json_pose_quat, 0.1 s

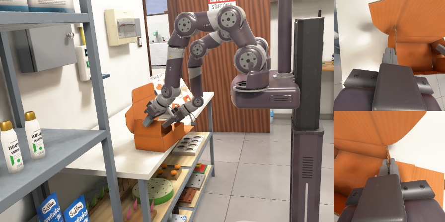R 542 -136 825, 80 23 -55, 27 -96 -2, 8. L 528 130 925, 67 -20 -72, -30 -96 -1, 0. Base. Camera -29 1336 1339, 34 -90 -27, -94 -33 -9
{"right": {"position": [0.542, -0.136, 0.825], "rotation": [0.073, -0.874, -0.114, -0.467], "gripper": 0.008}, "left": {"position": [0.528, 0.130, 0.925], "rotation": [0.052, 0.917, -0.140, 0.371], "gripper": 0.000}, "base": [0.000, 0.000, 0.000]}

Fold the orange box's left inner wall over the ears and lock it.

{"right": {"position": [0.542, -0.134, 0.818], "rotation": [0.069, -0.867, -0.121, -0.479], "gripper": 0.000}, "left": {"position": [0.532, 0.108, 0.922], "rotation": [0.029, 0.931, -0.094, 0.353], "gripper": 0.010}}
